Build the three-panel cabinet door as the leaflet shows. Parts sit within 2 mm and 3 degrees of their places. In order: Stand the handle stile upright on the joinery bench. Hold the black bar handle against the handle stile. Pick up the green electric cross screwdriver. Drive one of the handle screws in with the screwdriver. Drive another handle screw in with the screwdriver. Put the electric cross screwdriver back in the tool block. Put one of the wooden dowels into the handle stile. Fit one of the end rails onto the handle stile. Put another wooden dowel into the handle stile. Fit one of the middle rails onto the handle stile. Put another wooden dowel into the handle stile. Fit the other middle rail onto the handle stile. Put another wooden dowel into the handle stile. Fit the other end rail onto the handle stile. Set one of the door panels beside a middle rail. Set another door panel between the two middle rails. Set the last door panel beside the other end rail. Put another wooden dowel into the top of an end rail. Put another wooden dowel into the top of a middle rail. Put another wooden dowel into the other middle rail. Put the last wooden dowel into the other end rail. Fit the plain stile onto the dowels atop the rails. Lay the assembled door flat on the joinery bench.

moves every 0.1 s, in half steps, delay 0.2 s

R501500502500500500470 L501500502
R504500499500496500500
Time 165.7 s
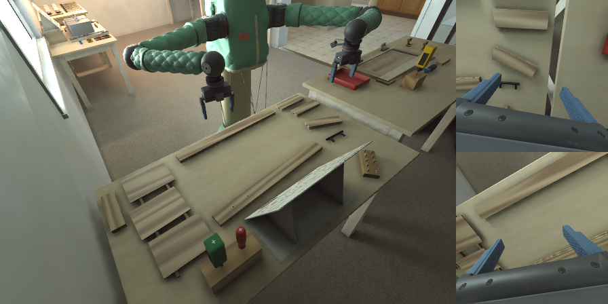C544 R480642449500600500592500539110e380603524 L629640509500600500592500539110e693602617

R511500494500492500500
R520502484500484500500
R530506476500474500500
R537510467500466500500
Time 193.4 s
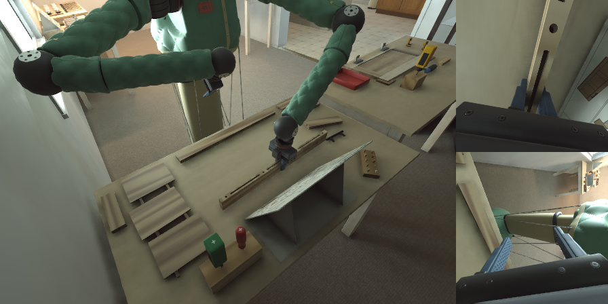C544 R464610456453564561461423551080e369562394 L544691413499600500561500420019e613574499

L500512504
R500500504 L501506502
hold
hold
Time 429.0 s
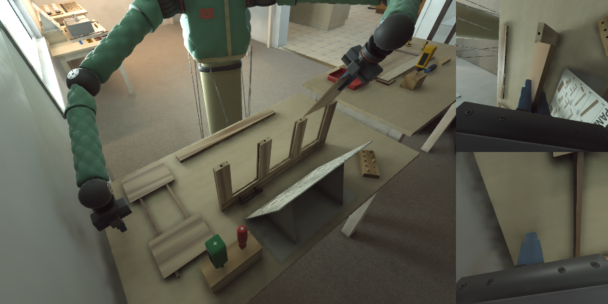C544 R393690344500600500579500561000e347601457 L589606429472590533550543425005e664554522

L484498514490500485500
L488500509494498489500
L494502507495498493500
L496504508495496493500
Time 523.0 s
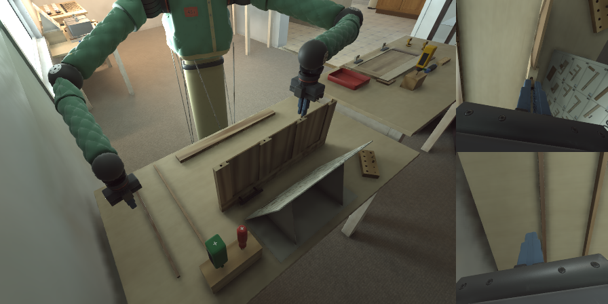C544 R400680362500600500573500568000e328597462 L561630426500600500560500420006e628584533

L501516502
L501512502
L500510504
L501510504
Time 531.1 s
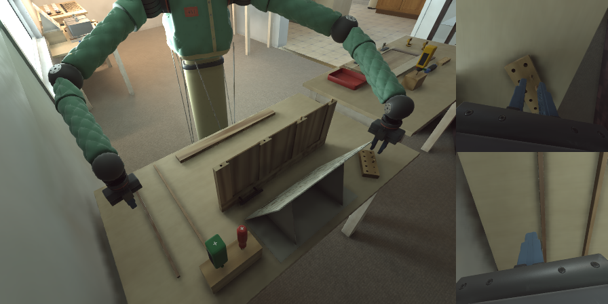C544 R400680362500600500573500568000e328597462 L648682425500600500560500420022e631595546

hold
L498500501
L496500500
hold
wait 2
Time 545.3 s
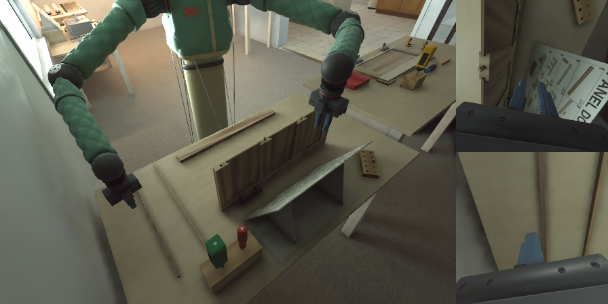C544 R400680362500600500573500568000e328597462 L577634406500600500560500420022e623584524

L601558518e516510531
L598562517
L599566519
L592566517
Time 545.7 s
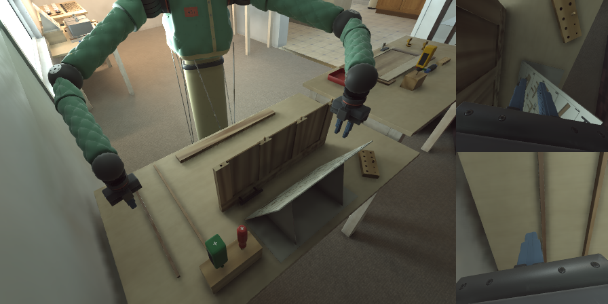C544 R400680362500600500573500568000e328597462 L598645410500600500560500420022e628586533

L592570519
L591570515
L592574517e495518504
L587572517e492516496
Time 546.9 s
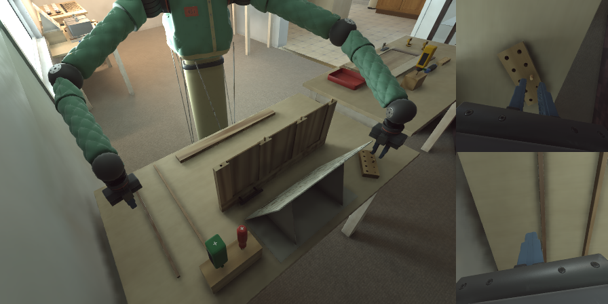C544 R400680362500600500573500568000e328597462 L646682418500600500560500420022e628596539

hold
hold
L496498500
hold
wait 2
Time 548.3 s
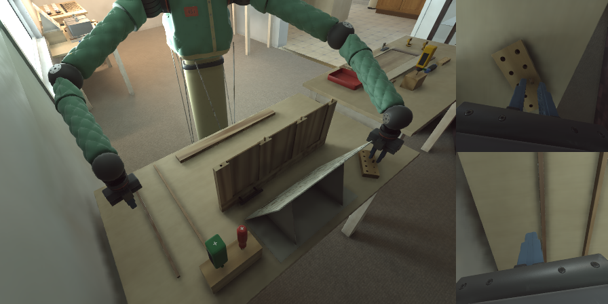C544 R400680362500600500573500568000e328597462 L645689417500600500559500420022e625599537

hold
L498502501
hold
hold
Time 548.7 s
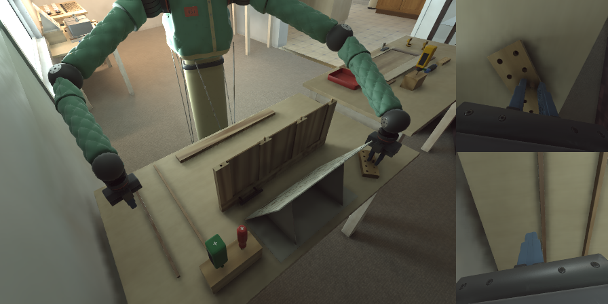C544 R400680362500600500573500568000e328597462 L645692417500600500559500420022e624601537

L499498503500500500478
hold
hold
L498500501
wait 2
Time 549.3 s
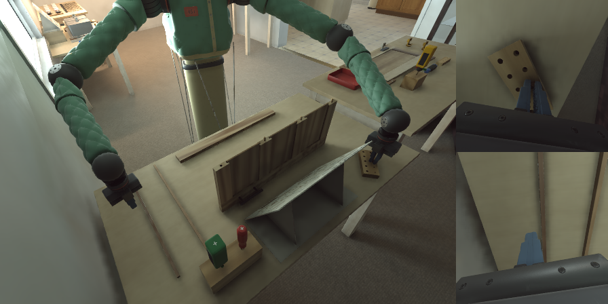C544 R400680362500600500573500568000e328597462 L645692417500600500559500420007e624601537

hold
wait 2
L499490503
L499478503
L491454499e508478499
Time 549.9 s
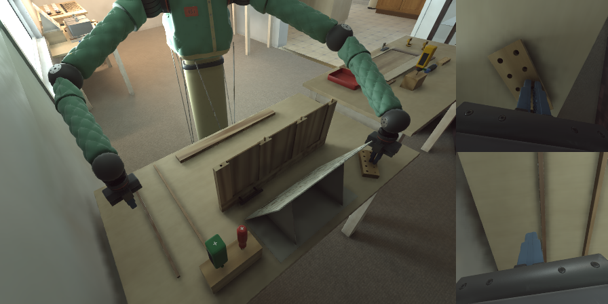C544 R400680362500600500573500568000e328597462 L645692417500600500559500420006e624601536

L482434496e511470500
L467416493e511468502
L455406489e509468497
L441408485e505470490
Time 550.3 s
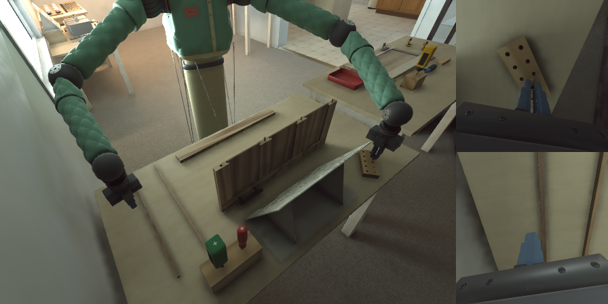C544 R400680362500600500573500568000e328597462 L642681416500600500559500420006e627596538

L434406482
L427410480
L424414479
L419420477
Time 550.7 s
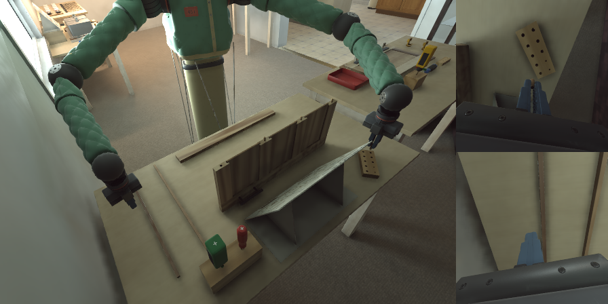C544 R400680362500600500573500568000e328597462 L630662413500600500559500420006e629590538

L416422476
L413426477e484478461
L407428475e480478456
L407434475e475480450
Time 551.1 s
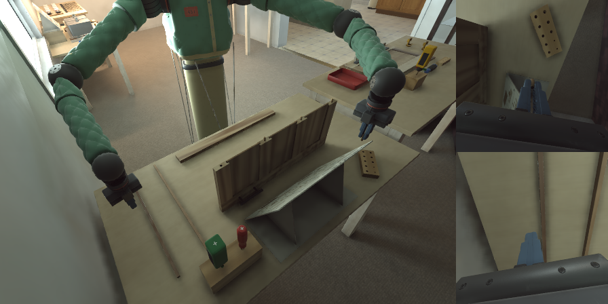C544 R400680362500600500573500568000e328597462 L614646408500600500560500420006e628585534

L407438475
L405440473
L403444474
L399446474
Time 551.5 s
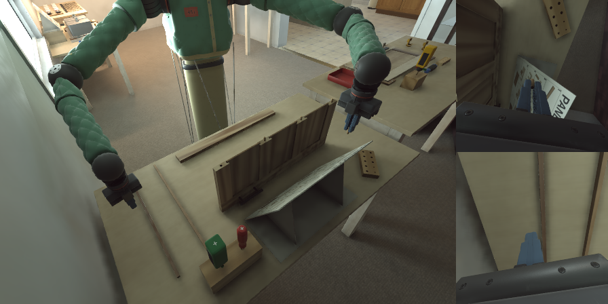C544 R400680362500600500573500568000e328597462 L595632402500600500559500420006e625581526

L400450473
L395452470e451486437
L395458470e449482438
L395460470
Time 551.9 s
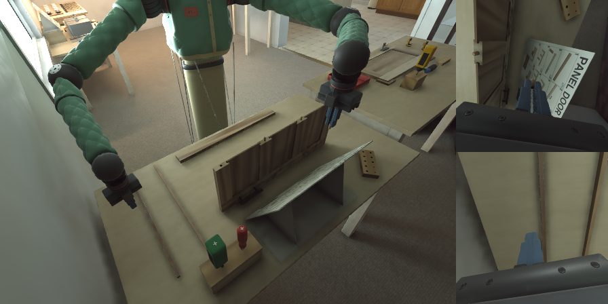C544 R400680362500600500573500568000e328597462 L574621396500600500559500420006e618579516

L393464471
L391468470
L395472470
L391478470498500501500e431490440
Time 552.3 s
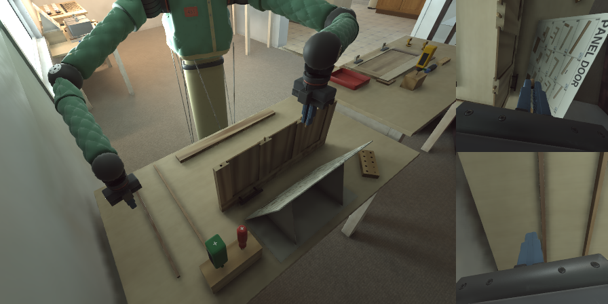C544 R400680362500600500573500568000e328597462 L552613389500600500559500420006e607576504

L389482471e427488440
L388488469e420492440
L391496470e417496443
L391506470
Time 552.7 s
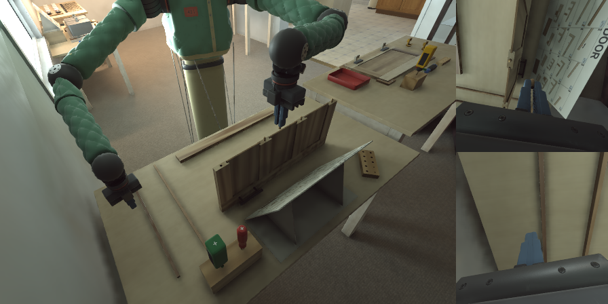C544 R400680362500600500573500568000e328597462 L529608383500600500560500420006e594573492

L391514470
L396526472
L399538474
L408554476e411518462
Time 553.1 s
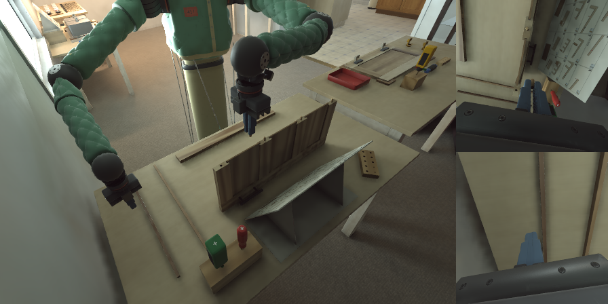C544 R400680362500600500573500568000e328597462 L507610376500600500560500420006e578573481

L424562479e424520473
L446564486
L466560494
L485546499
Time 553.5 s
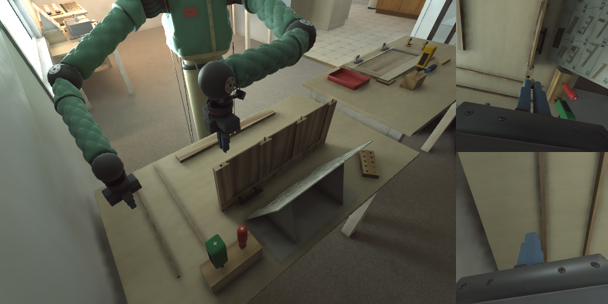C544 R400680362500600500573500568000e328597462 L490619371500600500560500420006e562577475

L496530501
hold
L501504504
hold
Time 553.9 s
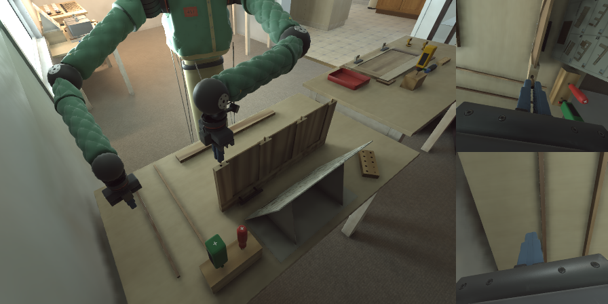C544 R400680362500600500573500568000e328597462 L485629369500600500560500420006e557581474

hold
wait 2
L506500504
hold
hold
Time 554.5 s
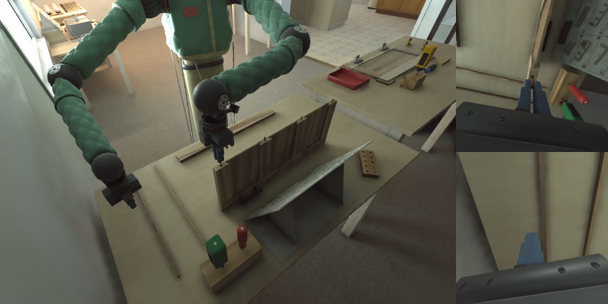C544 R400680362500600500573500568000e328597462 L485630369500600500560500420006e557582474

hold
L501502504
L501504504
L503510501
L503512501
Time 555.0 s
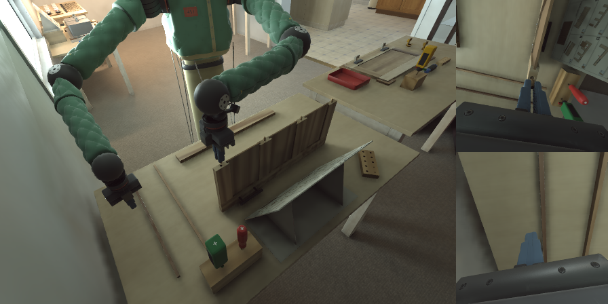C544 R400680362500600500573500568000e328597462 L486630370500600500560500420006e557582474

L501516502
L501516504
L501514504
L503510503
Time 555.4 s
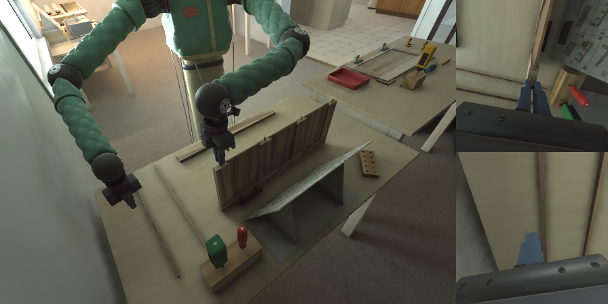C544 R400680362500600500573500568000e328597462 L486632369500600500560500420006e557583474

L503510503
hold
L503510501
hold
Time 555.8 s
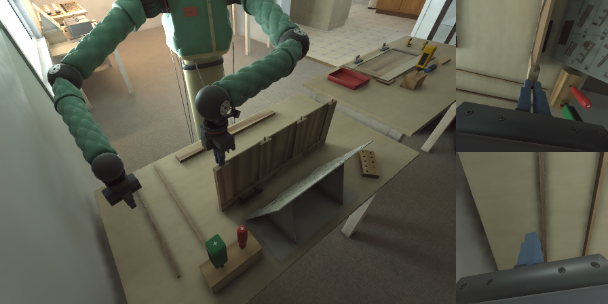C544 R400680362500600500573500568000e328597462 L486634369500600500560500420006e557584474

hold
hold
L501500504
hold
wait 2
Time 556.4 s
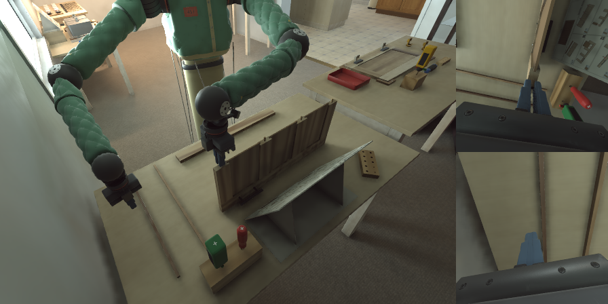C544 R400680362500600500573500568000e328597462 L486634369500600500560500420006e557584474

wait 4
L501500504500500500511
hold
hold
hold
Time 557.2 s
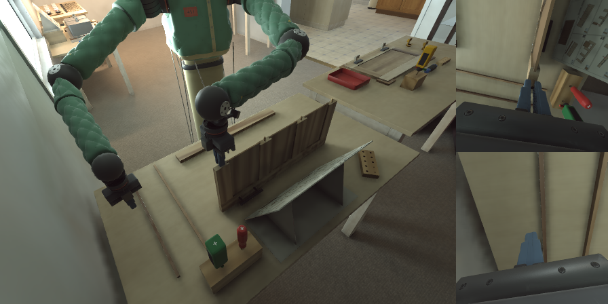C544 R400680362500600500573500568000e328597462 L486634369500600500560500420013e557584474

hold
L503496503
L503492503
L503484503
L503480503
L503480503
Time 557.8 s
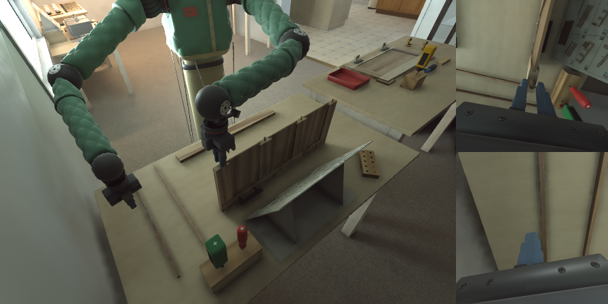C544 R400680362500600500573500568000e328597462 L486633369500600500560500420017e557584474

L504484505
hold
hold
L501500502
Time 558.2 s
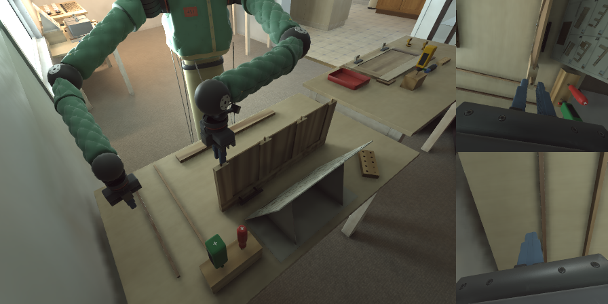C544 R400680362500600500573500568000e328597462 L486629369500600500560500420017e557582474

hold
hold
L501500504500500500483
hold
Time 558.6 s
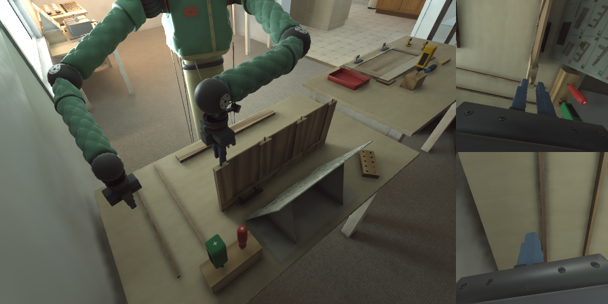C544 R400680362500600500573500568000e328597462 L486629369500600500560500420017e557582474

hold
hold
hold
L501502504
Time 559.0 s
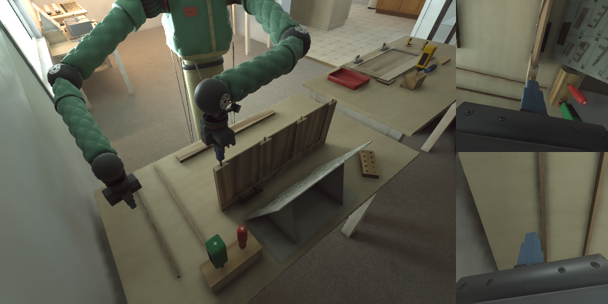C544 R400680362500600500573500568000e328597462 L486629369500600500560500420000e557582474

L501506504
L503514503
L503520503
L501524504
L501528504
L501532502
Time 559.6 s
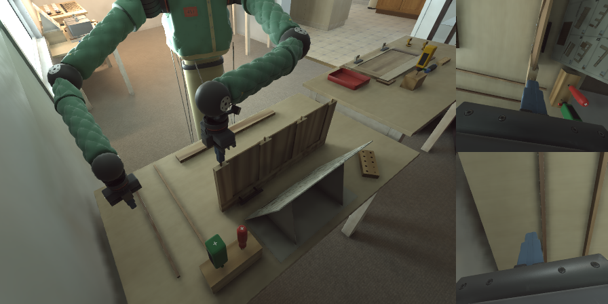C544 R400680362500600500573500568000e328597462 L486631369500600500560500420000e557583474

L501532502
hold
hold
L501526504
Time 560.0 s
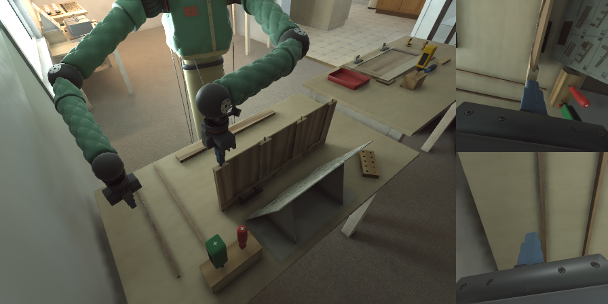C544 R400680362500600500573500568000e329597462 L486633369500600500560500420000e557584474

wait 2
L501518504
L501508504
L501488504
L501468504
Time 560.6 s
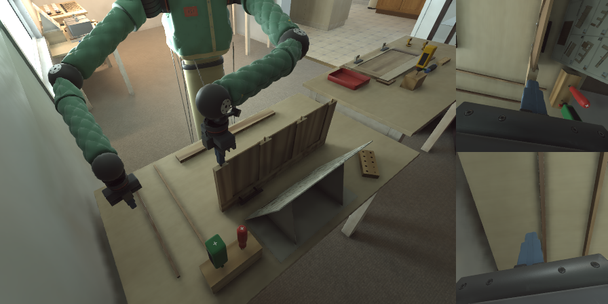C544 R400680362500600500573500568000e329597462 L486633369500600500560500420000e557584474

L501458504
L500464506
L502482506e494486496
hold
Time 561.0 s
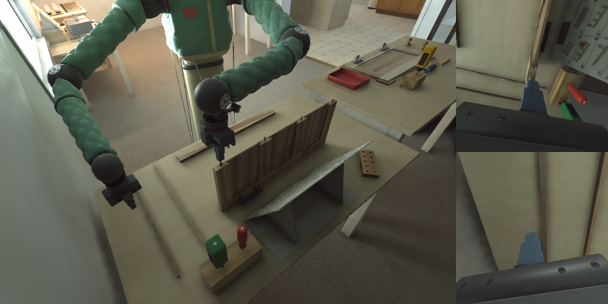C544 R400680362500600500573500568000e328597462 L486628369500600500560500420000e557582474

hold
hold
L502498518500500500540
L504496539500500500540
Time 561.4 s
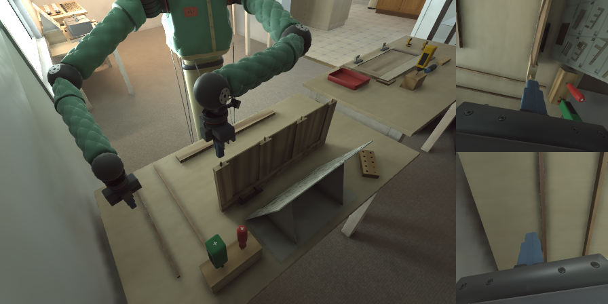C544 R400680362500600500573500568000e328597462 L486626369500600500560500420000e558580474

L506496568500500500540
L507498589500500500540
L507504606500500500540e567526537
L507512612500500500530e566528540
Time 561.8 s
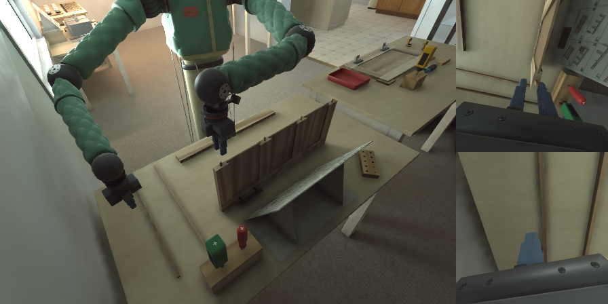C544 R400680362500600500573500568000e328597462 L487625376500600500560500420032e564582476

L507522617e565532544
L506530615e559536544
L507536611e553536544
L506542609
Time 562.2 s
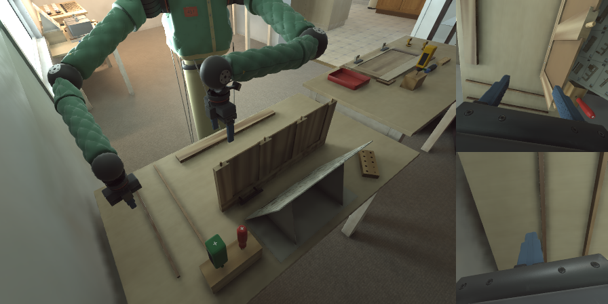C544 R400680362500600500573500568000e328597462 L488627398500600499560499420080e579588485

L508548608
L507552606
L508554602
L506560602
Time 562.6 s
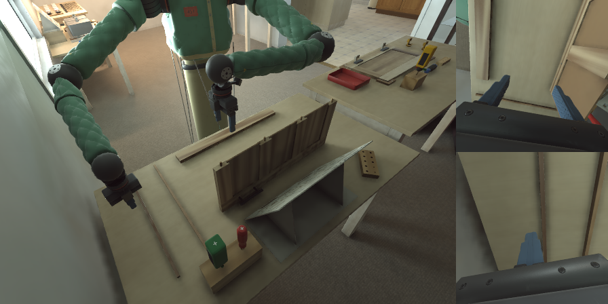C544 R400680362500600500573500568000e328597462 L489635420500600499560499420080e590595495

L506562598
L506564598e533534548
L506566596
L506568596
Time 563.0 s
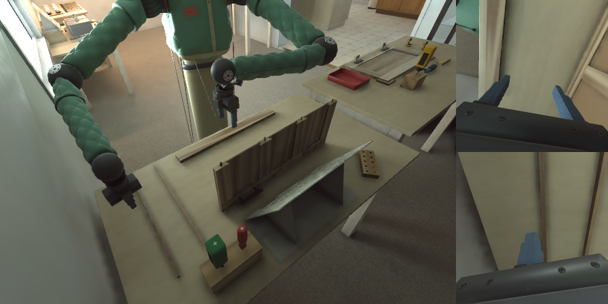C544 R400680362500600500573500568000e328597462 L490646441501600499560499420080e597604505

L508572595
L507572593501502502500
L507572593
L505572590
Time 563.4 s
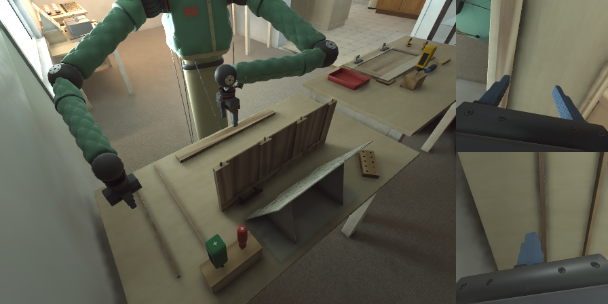C544 R400680362500600500573500568000e328597462 L491660460500600499560499420080e603611516

L506568585
L504564580e515526541
L505548560
L503532542
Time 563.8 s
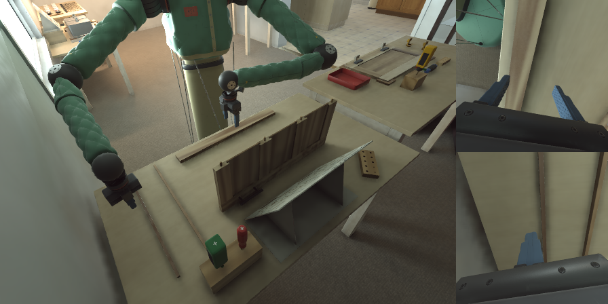C544 R400680362500600500573500568000e329597462 L492675478500600499559500419080e608619527

L501516521
hold
hold
hold
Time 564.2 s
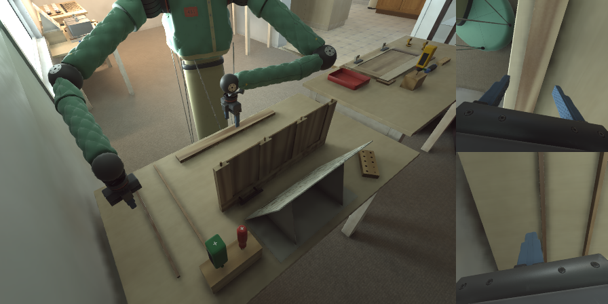C544 R400680362500600500573500568000e328597462 L493682487500600499559500419080e610622532

hold
hold
L500502500
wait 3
L501510502
L501520502
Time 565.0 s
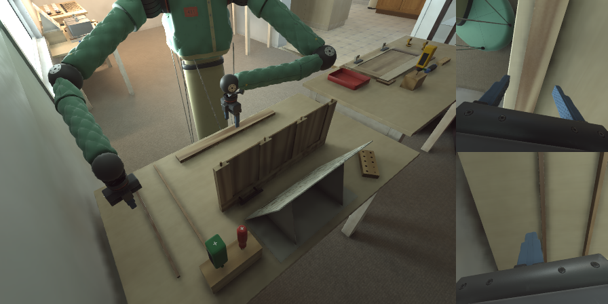C544 R400680362500600500573500568000e329597462 L493682487500600500559500419080e610622532

L503534501
L503546501
L503554501
L503554501500500500500
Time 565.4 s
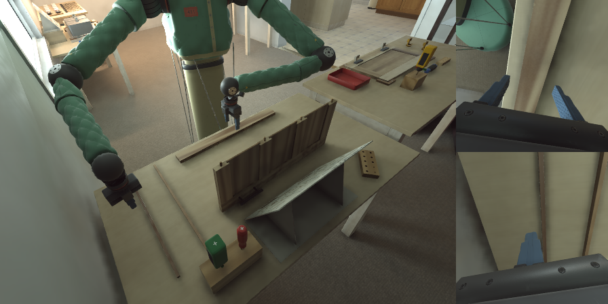C544 R400680362500600500573500568000e329597462 L493687487500600500559500419080e609623533

L503542501
L501528502
hold
hold
